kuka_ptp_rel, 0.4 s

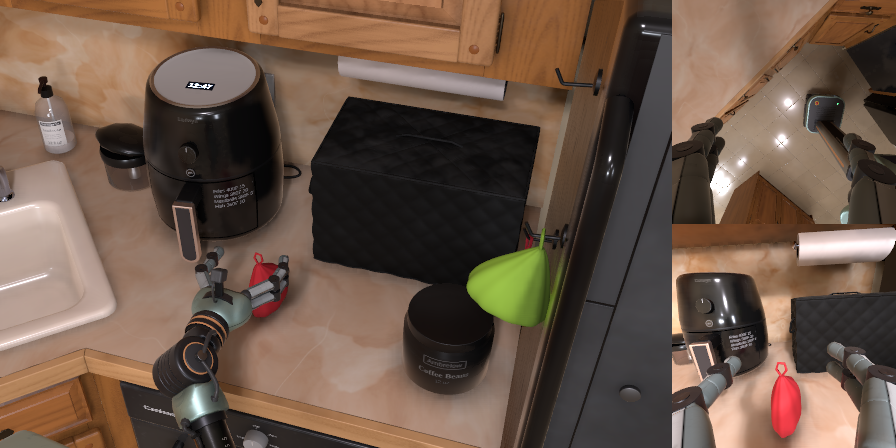R joints 19 0 101 -62 -54 140, 658 -403 168, 70 -71 -4, -71 -70 0, 94, tips 0 -56 146, 12 55 147, -12 55 147. L joints 16 137 84 136 -110 86, 324 498 467, 0 0 -100, 0 -100 0, 126, tips 0 75 145, 12 -74 147, -12 -74 147. Torso joints 705. Camera -225 -90 1027, 68 -36 -64, -47 -88 0

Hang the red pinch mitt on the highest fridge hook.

R: PTP_REL {A1 -0.05, A2 -0.09, A3 -0.06, A4 -0.15, A5 0.07, A6 0.11}
R: GRIP(95.0)
L: PTP_REL {A1 0.12, A2 -0.10, A3 0.19, A4 -0.06, A5 0.03, A6 0.13}
SET_torso({t1 -35.6})
